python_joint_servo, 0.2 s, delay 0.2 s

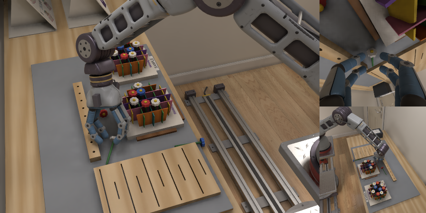R joints 40 52 80 24 66 160, 790 -308 48, 4 46 -89, -84 49 22, 32, tips 19 -24 147, 18 24 147, -18 24 147, -18 -24 147. Torso joints 438. Base. Camera 862 333 777, -23 -68 -70, -95 32 0
arm.servo_j([0.691, 0.911, 1.401, 0.425, 1.155, 2.788])
arm.gripper.move(0.032)
arm.move_thumb(0.019, -0.024, 0.147)
arm.move_index(0.018, 0.024, 0.147)
arm.move_middle(-0.018, 0.024, 0.147)
arm.move_ring(-0.018, -0.024, 0.147)
torso.move(0.438)
base.move(0.000, 0.000, 0.000)

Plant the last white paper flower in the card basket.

arm.servo_j([0.687, 0.925, 1.412, 0.431, 1.130, 2.779])
arm.gripper.move(0.030)
arm.move_thumb(0.019, -0.021, 0.147)
arm.move_index(0.018, 0.022, 0.147)
arm.move_middle(-0.018, 0.022, 0.147)
arm.move_ring(-0.018, -0.022, 0.147)
